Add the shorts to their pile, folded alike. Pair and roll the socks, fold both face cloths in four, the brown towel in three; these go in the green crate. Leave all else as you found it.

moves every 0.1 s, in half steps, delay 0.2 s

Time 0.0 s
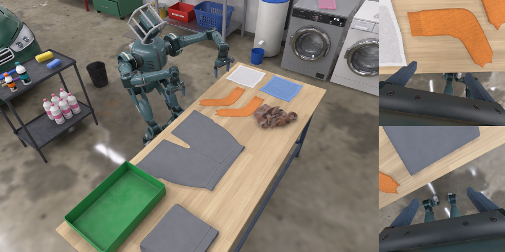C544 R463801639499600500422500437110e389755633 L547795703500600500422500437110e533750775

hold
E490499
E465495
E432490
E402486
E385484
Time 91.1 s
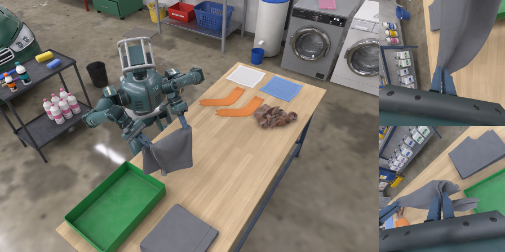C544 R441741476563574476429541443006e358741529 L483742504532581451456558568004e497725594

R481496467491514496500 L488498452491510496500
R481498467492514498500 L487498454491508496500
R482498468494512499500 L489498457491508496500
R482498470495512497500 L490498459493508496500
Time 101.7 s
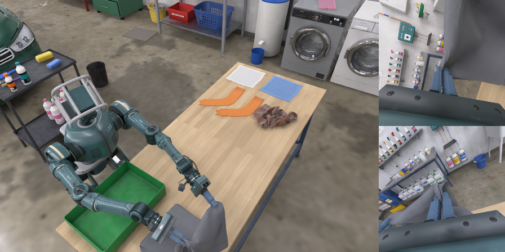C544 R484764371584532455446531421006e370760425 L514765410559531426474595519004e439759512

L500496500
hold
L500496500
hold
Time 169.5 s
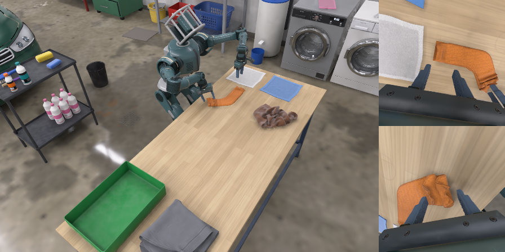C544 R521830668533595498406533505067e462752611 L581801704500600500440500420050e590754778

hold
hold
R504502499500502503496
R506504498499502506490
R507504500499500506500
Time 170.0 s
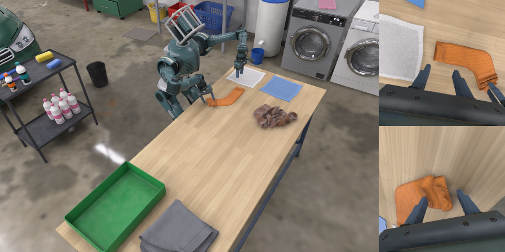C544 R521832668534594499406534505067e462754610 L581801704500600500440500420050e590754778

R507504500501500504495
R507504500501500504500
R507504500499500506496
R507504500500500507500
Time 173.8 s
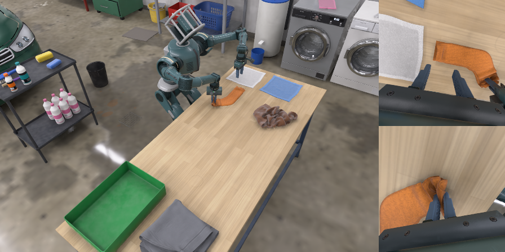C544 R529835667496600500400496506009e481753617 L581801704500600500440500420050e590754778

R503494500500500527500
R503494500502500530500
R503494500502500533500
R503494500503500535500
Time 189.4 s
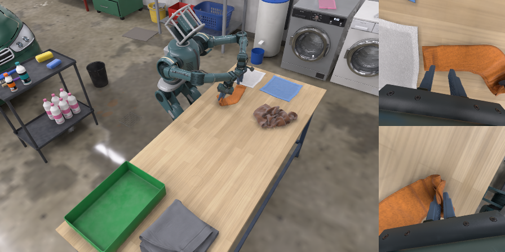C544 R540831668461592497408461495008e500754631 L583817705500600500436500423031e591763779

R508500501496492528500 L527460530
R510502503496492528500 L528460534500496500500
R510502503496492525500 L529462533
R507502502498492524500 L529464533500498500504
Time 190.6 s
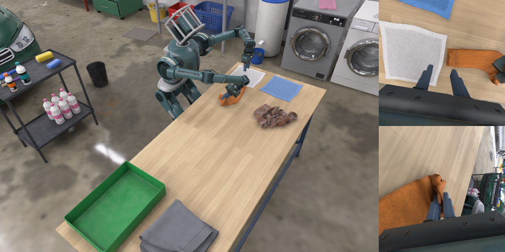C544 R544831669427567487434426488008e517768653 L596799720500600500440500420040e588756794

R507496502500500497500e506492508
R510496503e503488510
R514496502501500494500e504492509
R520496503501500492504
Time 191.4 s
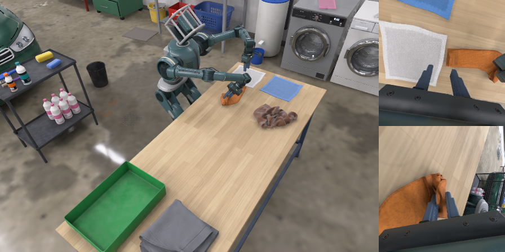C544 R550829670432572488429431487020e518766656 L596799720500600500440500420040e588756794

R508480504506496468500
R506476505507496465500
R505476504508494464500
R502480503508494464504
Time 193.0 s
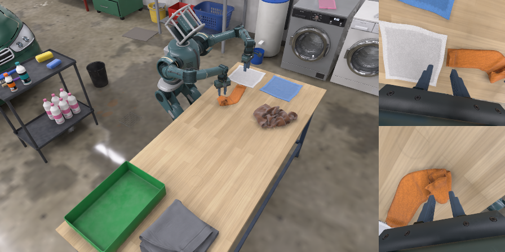C544 R545820670501600500405501468032e488745624 L596799720500600500440500420040e588756794

R485490486500494500500 L490504490500504500500
R484490485500492500503 L489504488500504500500
R483490483500492500500e475488489 L488504487500506500500
R481488481500492500503e475490489 L488504487500506500500
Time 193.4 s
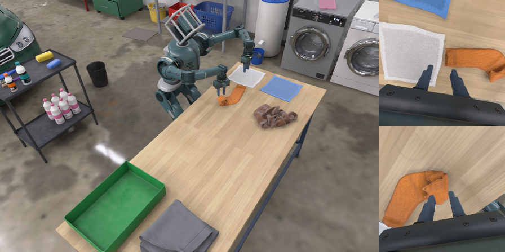C544 R542819668500600500406500465032e485745622 L594800718500600500438500421040e589756792

R481488481500490500500 L487504485498506501500
R480488480500490500500 L485506483498506501500
R479488478500490500500 L484508482500506500500
R477488479500490500500 L481506481500508500500
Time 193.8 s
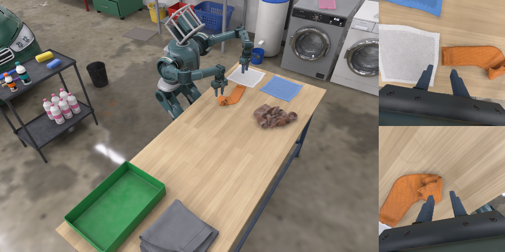C544 R538816664500600500409500458036e480743620 L592801715499600500435499424040e589756790

R477488479500490503500 L480506480500508500500
R478486477500490503503 L479508478500506500500
R478488477500488500500 L478510477500506500500e501494477
R477490475500488500500 L475508476499508498497
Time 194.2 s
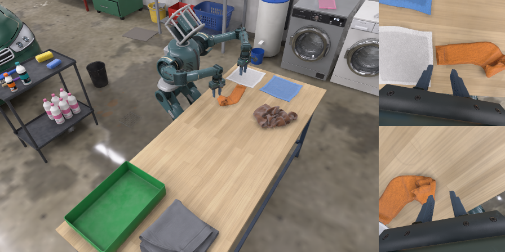C544 R533813659499600500413499451037e474743617 L588802711499600500431500428040e590757786

R476492473500490500500 L474508474499508498500
R477492475500492500500 L473508473500508500500
R476492473500492500500e465496493 L470510470500510500500
R476492473498492501500 L466510468500514497500
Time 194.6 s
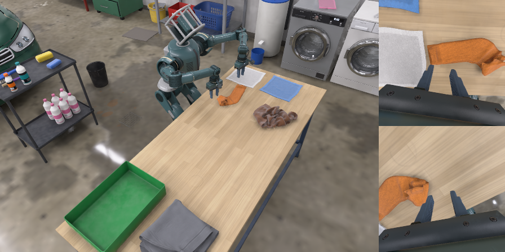C544 R527811653500600500417500444039e464745613 L581804704500600500426500433037e590756779

R474492472498492501500 L460512465502516496500
R476492471500494500500 L455512459502516496500
R476492471500494500500 L450510452502516496500
R476492471500492500503 L446510450502516496497
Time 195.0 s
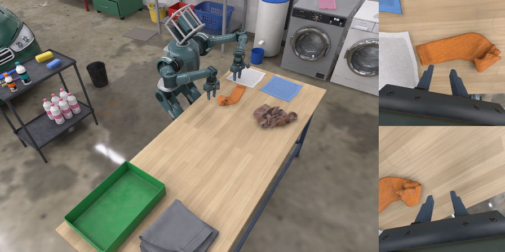C544 R523809648499600500420499439039e458744612 L574807698502600501420502440037e590756772

R476492471500492500500 L442512448500516497500e484494430
R476492471500494500500 L441514446500516497500e480492433
R476494471500494500500 L442512448502516496500
R478494469500492500500 L443512450502516496500
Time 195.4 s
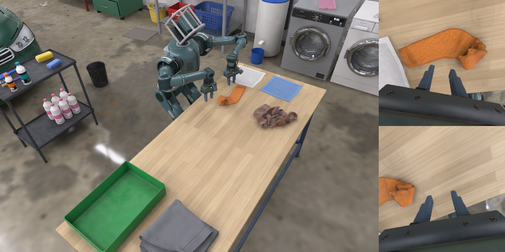C544 R518807641500600500424500435042e450746611 L563809687505600502414505450034e588755758

R478494469500492500500 L446514453502516496500
R479494471498494501500 L450514455500516497500
R479494471498494501500 L456514460500516497500
R479494471500492500500 L462514466500516497497
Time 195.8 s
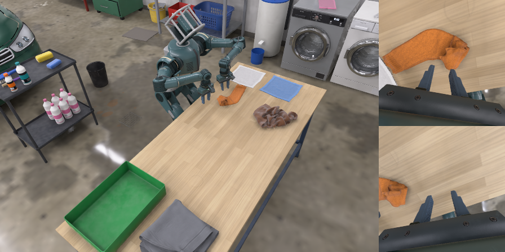C544 R513806635500600500427500431042e442749610 L550812676509600503408509461034e582755742

R479494471500492500500 L470516472502516496500
R480494473500494500500 L477516479502514496500
R483496473500494500500 L486516488502512496500
R483496473500494500500e478502504 L492514493501510494500
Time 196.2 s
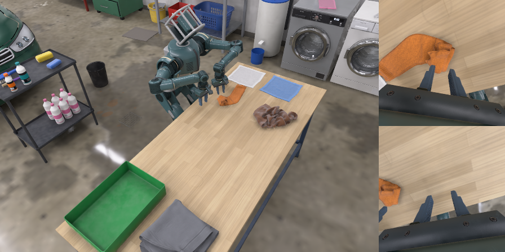C544 R508805628499600500431499427042e436751610 L543815669512599503405512472031e576757732

R483498473500494500500 L496516498501506494500
R483498473500494500500 L498516501501502494500
R484498475498494501500 L500516500501500494500
R483498477498496501500 L499516498501500494500
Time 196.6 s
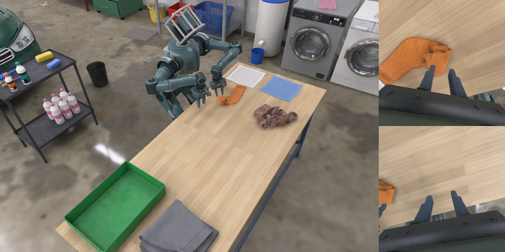C544 R504804622500600500435500424042e430753611 L541819668516599503404516478031e573758729

R485498479500496500500 L500518500
R486498478500496500500 L500516500502500496500
R488500477500496500500 L500516500501500494500
R487500479500494500500 L500516500501500494500
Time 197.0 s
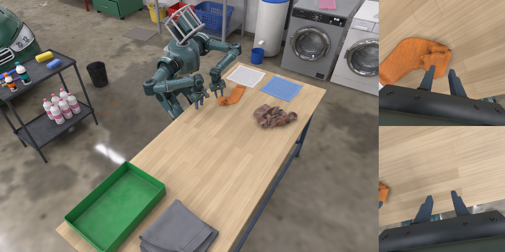C544 R501804617500600500437500422042e426755611 L541822668519598504404519479031e572759727

R489500481 L498514501e494496495
R490500483500496500500 L498512501500500497500e492494493
L500508500500500497500e496502495
hold
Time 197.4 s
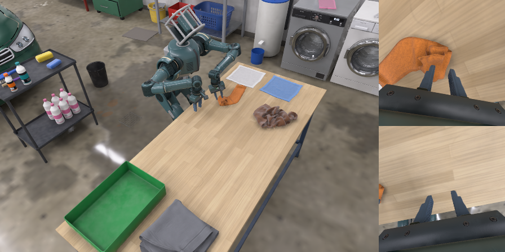C544 R498804613500600500440500420042e424757612 L541826668522597505405523479031e571759726

R500500500 L500500500
hold
L500500500
L502508499
L502518499
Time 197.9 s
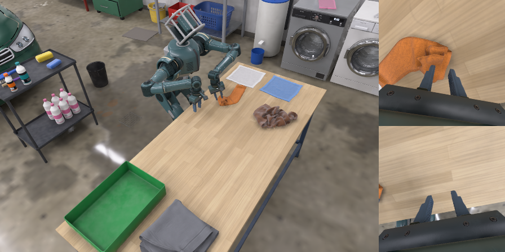C544 R498803612500600500441500419042e423757612 L541826668523597505405524479031e571760725

L500524497
L500526497500500503500
L502524499
L502520499
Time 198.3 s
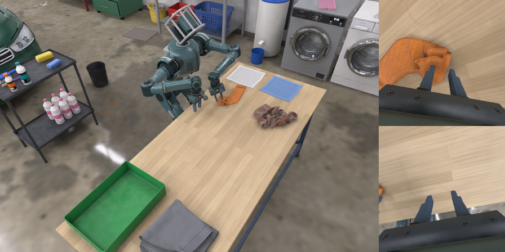C544 R498803612500600500441500419042e423757612 L541830667523597505405524479031e571762725

L500512500
hold
hold
L503502500500500503497
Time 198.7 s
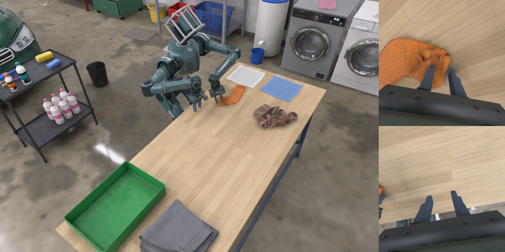C544 R498803612500600500441500419042e423757612 L541834667522597505405523479031e571764725

L504502499499500506494
L503502500499500506500
L503502500499500506496
L503502500
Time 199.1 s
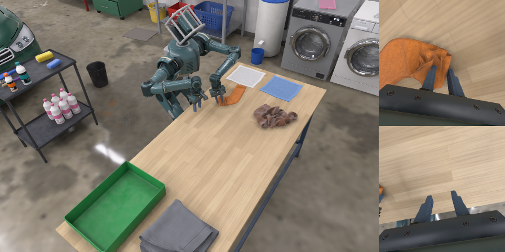C544 R498803612500600500441500419042e423757612 L542834667520598504404520479025e572765726

L506502501498500504496
L506502501499500506500
L504502502499500508495
L503502500499500508500
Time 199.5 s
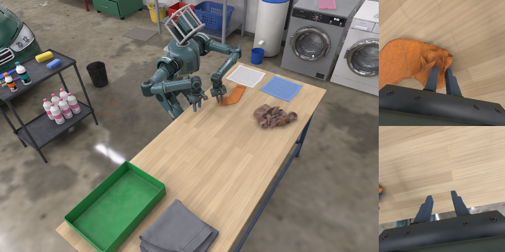C544 R498803612500600500441500419042e423757612 L543834667517599503404517478018e573765727

L504502502497502510496
L506502501498500511500
L503502500498500511496
L503502500497500510500
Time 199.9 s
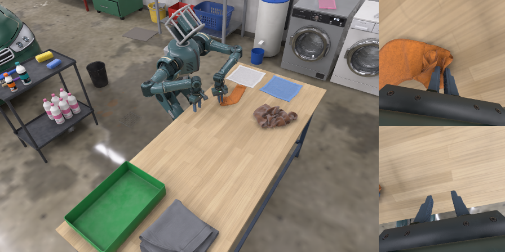C544 R498803612500600500441500419042e423757612 L544834668510599502403510479010e575766730

L503500500499500508500
L503500500499500506500
hold
L500502500500500500496
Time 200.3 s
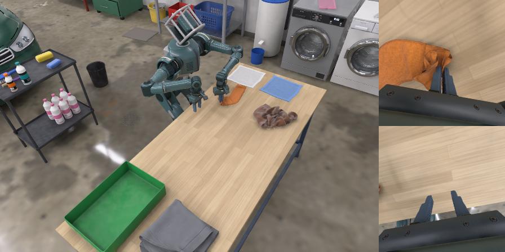C544 R498803612500600500441500419042e423757612 L544834668503600501402504479004e577768733

hold
hold
L501496502500500503509
L503490500499498506500
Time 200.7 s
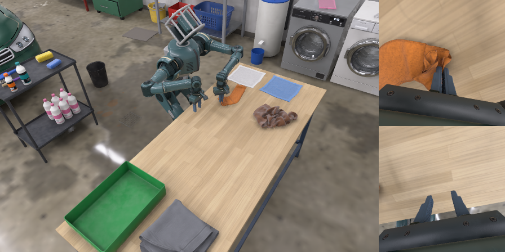C544 R498803612500600500441500419042e423757612 L544834668503600501402503479004e578768733

L504486502499498508500
L504484502499498508500
L507484502497498510500
L508482501497498510500
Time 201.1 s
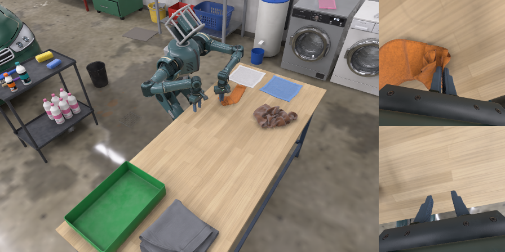C544 R498803612500600500441500419042e423757612 L545831668499600500403499478004e579768734

L510482503496494515500e514500522
L512482503494490522500e519504533
L516484505492488523500
L516486505494488522500
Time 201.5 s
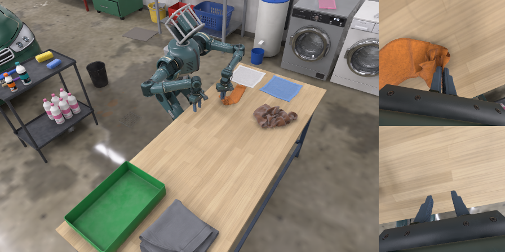C544 R498803612500600500441500419042e423756612 L547827668489599497404488474004e581768738

L516486505494490519500
L515488504495492516500
L510494503497496510500
hold
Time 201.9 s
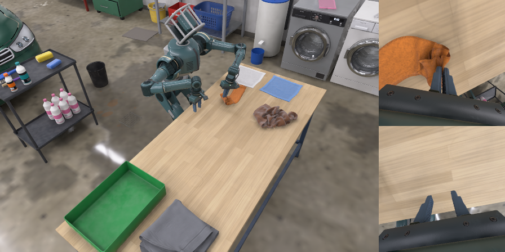C544 R498803612500600500441500419042e423756612 L550824670474596490410472468004e585771746

hold
hold
hold
L507500502498494507500
L515500504495490514500
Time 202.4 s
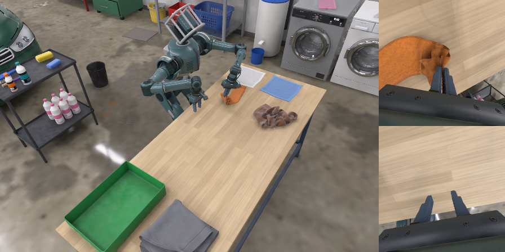C544 R498803612500600500441500419042e423756612 L551824670471595489411469467004e586772748

L520502507491486519500
L519502506490486520500
L519502506490484520500
L520502507490484520500
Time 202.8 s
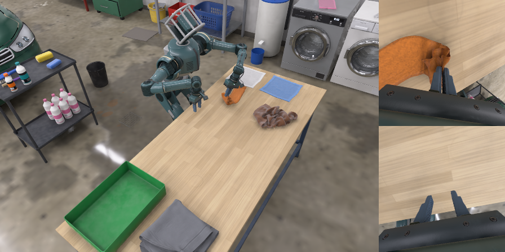C544 R498803612500600500441500419042e423756612 L554824671463591482417459462004e588775753

L519504509490484520500
L518506507488484521500
L518506507487486519500
L515508507489486518500
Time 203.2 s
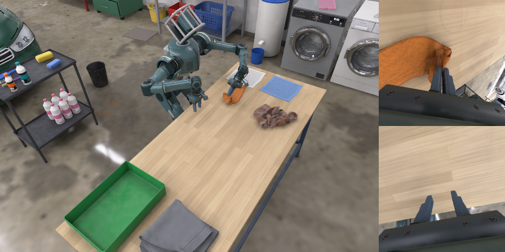C544 R498803612500600500441500419042e423756612 L559825673451582469431442456004e589782765

L512510506489488515500
L512510506489488515500
L509510506489490513500
L508510504491490511500
